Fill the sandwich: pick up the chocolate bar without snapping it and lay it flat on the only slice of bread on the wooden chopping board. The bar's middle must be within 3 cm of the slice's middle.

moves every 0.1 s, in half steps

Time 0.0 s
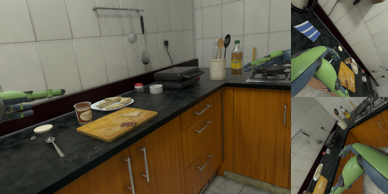C514 R593537450408525530536524590118t515472641i523610644m506610644e634433373 L430533374546519587586465462118t515527641i523390644m506390644e467446264

R500498498 L500498498
Ri499500500m500498500
Ri497500500m499475497
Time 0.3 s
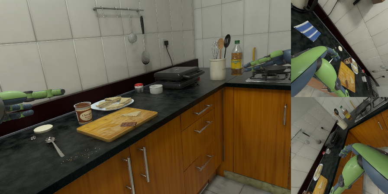C514 R593537450408525530536524590118t515472641i523610644m506610644e634433373 L430533374546519587586465463118t515527641i523390644m506390644e467446264

Ri495500500m498442479
Ri494500500m500432451
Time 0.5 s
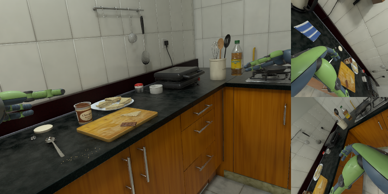C514 R593537450408525530536524590108t515472641i520610644m505581639e634433373 L430533374546519587586465463118t515527641i523390644m506390644e467446264

Ri495500500m502453449
Rm502481462
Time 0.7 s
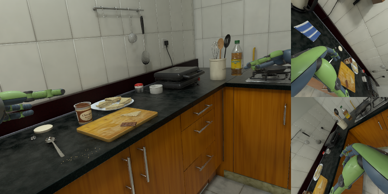C514 R593537450408525530536524590086t515472641i516610644m506538599e634433373 L430533374546519587586465463118t515527641i523390644m506390644e467446264

Rm501496484
Rm500499492
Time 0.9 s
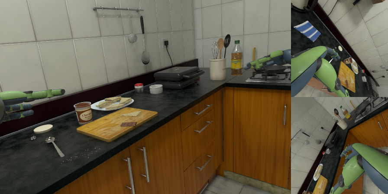C514 R593537450408525530536524590084t515472641i515610644m506534584e634433373 L430533374546519587586465463118t515527641i523390644m506390644e467446264

Rt500501500i500499500
R488498497500498498500t500506502i500494500
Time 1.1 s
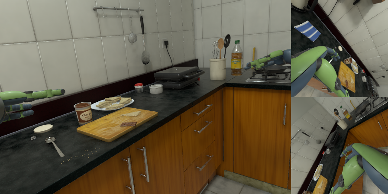C514 R593537450408525530536524590084t515473641i515610644m506533581e634433373 L430533374546519587586465463118t515527641i523390644m506390644e467446264

R468500499502498496500t500511502i500488500
R440502501503494492500t500511504i500488500
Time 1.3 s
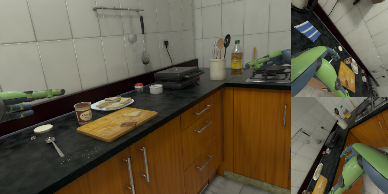C514 R591537450408526529535523591075t515478643i515604644m506533581e634433373 L430533374546519587586465463118t515527641i523390644m506390644e467446264

R415506503505492490500t500512501i500488500
R395510505505490488500t500510500i500488500
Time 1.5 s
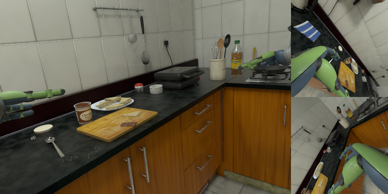C514 R584538451408528527534521592064t515485645i515596644m506533581e633433374 L430533374546519587586465463118t515527641i523390644m506390644e467446264

R379514504505490486500t500505498i500488500
R369518505505490484500t500504499i500488500
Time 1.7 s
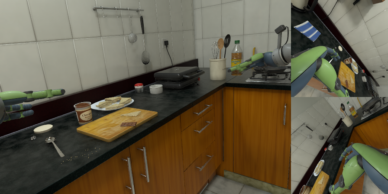C514 R574539451408531525532518593054t515492644i515588644m506533581e631434377 L430533374546519587586465463118t515527641i523390644m506390644e467446264

R367518505505490482500t500506501i500488500
R367520505505490484500t500508499i500495500
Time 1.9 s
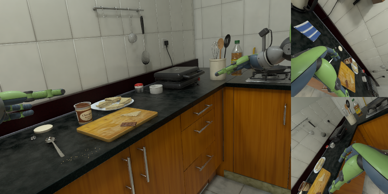C514 R563542452409536523530515594051t515490645i515580644m506533581e628435381 L430533374546519587586465463118t515527641i523390644m506390644e467446264

R367522503507490485500t500508499i500495500
R388522501505492486500t500506500
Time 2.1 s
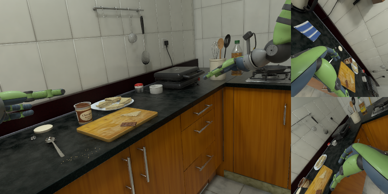C514 R551544453410539521527513595044t515497645i515578644m506533581e625437385 L430533374546519587586465463118t515527641i523390644m506390644e467446264

R420516501505494490500t500510501
R450510500502496494500t500505501i500494499m500500499
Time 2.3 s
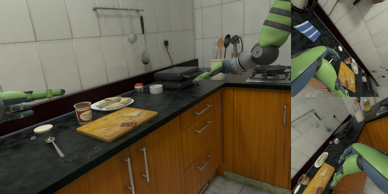C514 R543546453412542519526510596038t516501645i515576644m506534581e622439389 L430533374546519587586465463118t515527641i523390644m506390644e467446264

R464508499t499506502i500492499m500500496e471508516
R466508501500498496500t499500500i500501500m500499500e453500510
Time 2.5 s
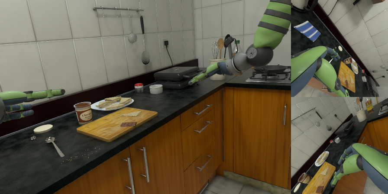C514 R539547453412543519525510596033t516504646i515571643m506534580e620440391 L430533374546519587586465463118t515527641i523390644m506390644e467446264

R464506501502498496500t499502500e434494502
R464506499502498496500e424492498
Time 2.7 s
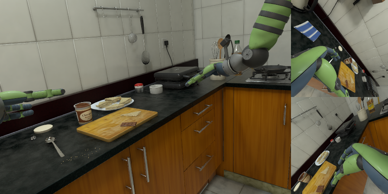C514 R536548453412544518524509597034t515504646i515574644m506534580e614440391 L430533374546519587586465463118t515527641i523390644m506390644e467446264

R466506499502498496500e416494493
R464508501502498496500e408494490
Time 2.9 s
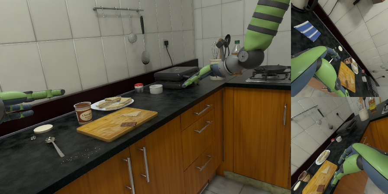C514 R533548453412545518524508597034t515505646i515575644m506534580e608439391 L430533374546519587586465463118t515527641i523390644m506390644e467446264

R460510501500496496500e399496485
R456510500502496496500e393500481
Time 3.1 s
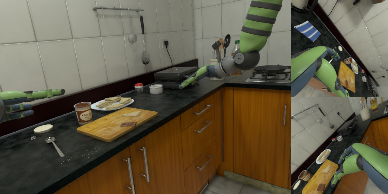C514 R530550453413546517523508597034t515505646i515575644m506534580e599439390 L430533374546519587586465463118t515527641i523390644m506390644e467446264

R454510500502498494500e392504477
R454510500502498494500e392508475
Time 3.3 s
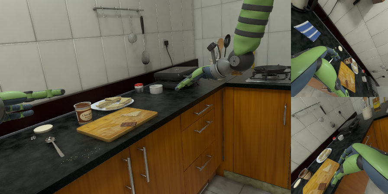C514 R526551454413547516522507597034t515505646i515575644m506534580e590439388 L430533374546519587586465463118t515527641i523390644m506390644e467446264

R448514502502498494500e374514465
R432522502502496494500e342530451
